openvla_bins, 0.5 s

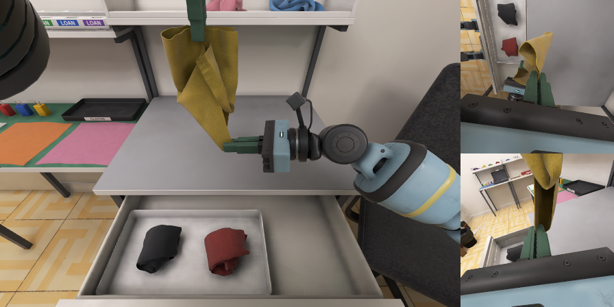R -1 -17 403, -96 1 28, 20 -66 73, 2. L -51 -199 311, 0 75 66, 18 -65 74, 3. Base. Head 0 42. Camera 523, 0 -74 -67

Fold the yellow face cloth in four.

136 118 123 127 134 122 0 127 132 131 129 135 134 0 128 128 128 128 128
